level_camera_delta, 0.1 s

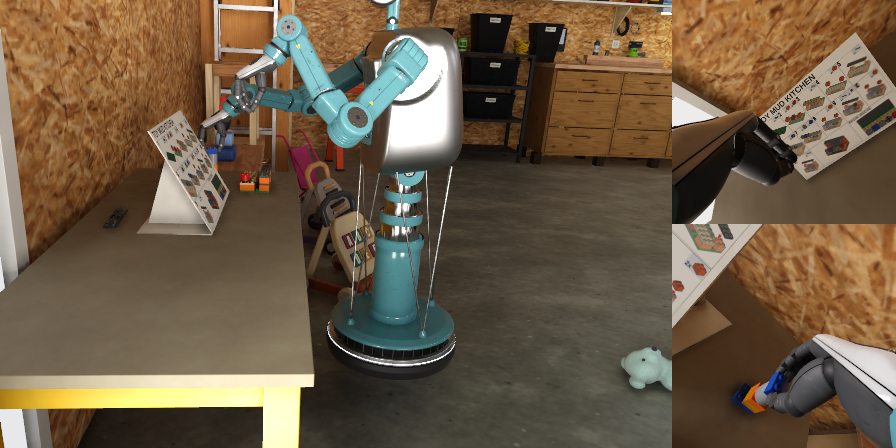R -409 386 1979, 0 100 0, -99 0 -11, 27, tips 15 27 124, 22 68 125, 5 68 125. L -216 186 1533, 0 100 0, 99 0 17, 0, tips 12 -43 122, 22 -49 125, 4 -51 125. Base. Camera 1223, 1 31 95, 100 -5 0

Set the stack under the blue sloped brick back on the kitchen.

R500491500500500500485t502517495i499488497m500494498 L500500500t500501499i499502499m500501499 B500500500
